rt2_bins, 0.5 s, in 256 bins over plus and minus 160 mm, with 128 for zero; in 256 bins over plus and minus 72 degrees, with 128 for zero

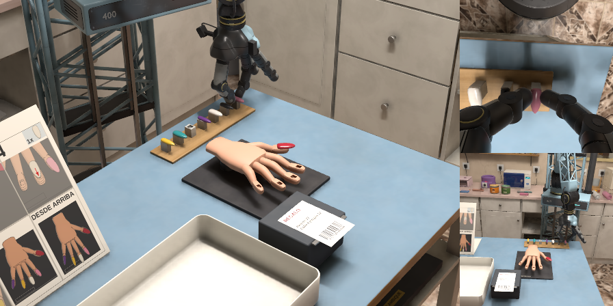R 434 130 867, -1 2 -100, -29 96 2, 8, tips 0 -17 176, 30 112 167, 0 15 178, -30 114 166. Camera 1779 -735 1751, -71 44 -55, 54 84 -2

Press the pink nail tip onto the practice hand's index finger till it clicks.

0 128 128 133 128 128 128 255 128 128 128 128 124 130 128 128 128 128 130 127
